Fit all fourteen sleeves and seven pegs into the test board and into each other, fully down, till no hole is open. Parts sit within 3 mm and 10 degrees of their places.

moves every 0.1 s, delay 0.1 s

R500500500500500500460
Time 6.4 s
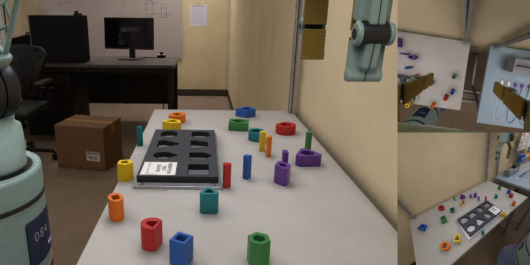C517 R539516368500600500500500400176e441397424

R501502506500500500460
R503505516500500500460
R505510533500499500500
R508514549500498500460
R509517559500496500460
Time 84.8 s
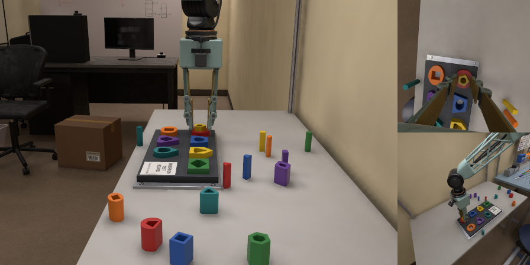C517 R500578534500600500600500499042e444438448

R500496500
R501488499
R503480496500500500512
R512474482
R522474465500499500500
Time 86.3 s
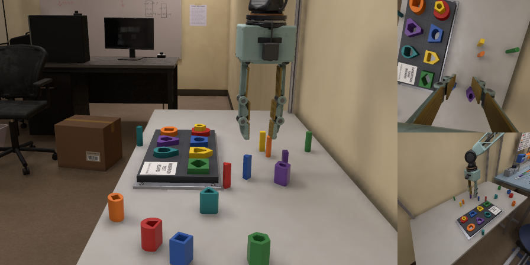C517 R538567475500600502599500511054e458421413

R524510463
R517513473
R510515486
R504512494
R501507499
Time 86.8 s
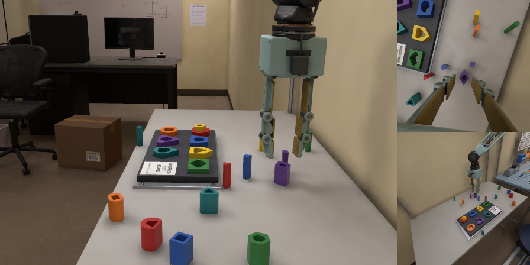C517 R547573460499600501599501512054e466422405

hold
hold
hold
R500506501500499500500
R500511501
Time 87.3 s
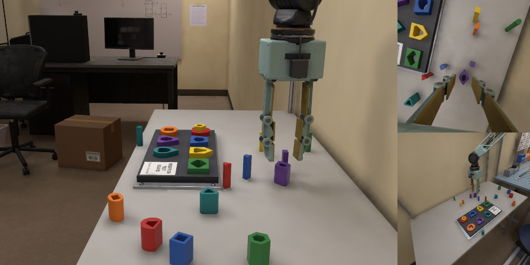C517 R547574460500600500599500512054e466423405

R500514500
R500512500
R500509500
R500506500500500500471
R500502500
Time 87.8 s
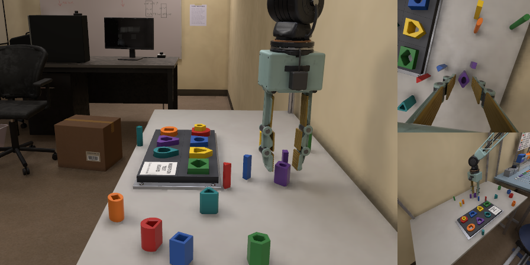C517 R547580460500600500599500513054e468425407

R500501500
hold
hold
hold
R500499500
R500492500
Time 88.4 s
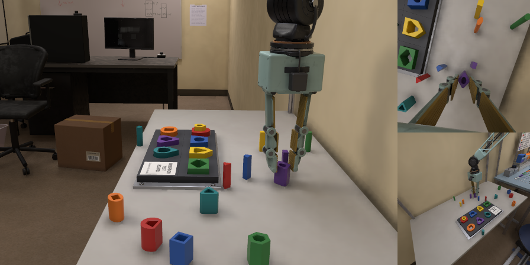C517 R547580460500600500599500513035e469425407

R498482500
R490467501500501500500
R479459503500502500500
R462464504500504500500
R449478505499505501500
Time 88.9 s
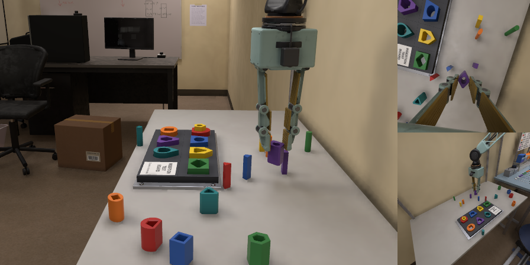C517 R541566461501600501599499511035e461418404

R443491506499505502500
R445499507499505502500
R450504505500504502500
R456505505500503502500
R463506504500503503500
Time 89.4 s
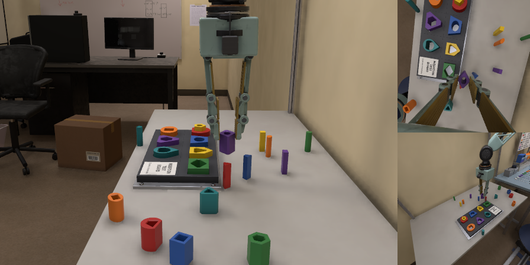C517 R513563464502600500600498502035e442406402

R468507504
R476510502500501502500
R484511502
R492510501
R498507501
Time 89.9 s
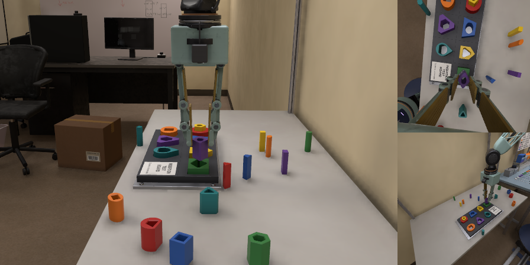C517 R500568465501600500600499499035e436404404

R500505500
hold
hold
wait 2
R500501499
R499502499500501500500
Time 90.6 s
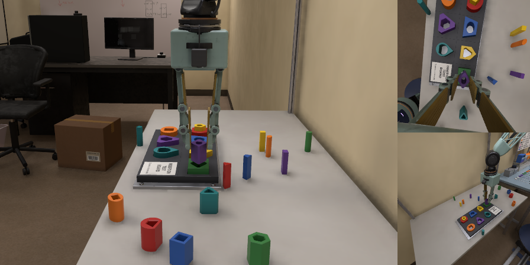C517 R499569465500600500600500499035e437405405

R499503499
R500504500
R500505500
R500505500
R500505500
